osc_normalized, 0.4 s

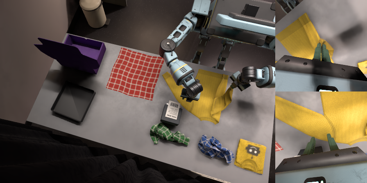R 609 -165 870, 0 0 -100, -2 100 0, 40. L 460 95 922, -1 0 -100, 67 74 0, 5. Base. Camera 1022 -335 2142, -28 -12 -95, -29 96 -4

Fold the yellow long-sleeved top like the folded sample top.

[0.000, 0.000, 0.000, 0.000, 0.000, 0.000, 0.28, -0.135, -0.207, -0.203, -0.010, -0.004, -0.398, 0.89, 0.000, 0.000, 0.000]
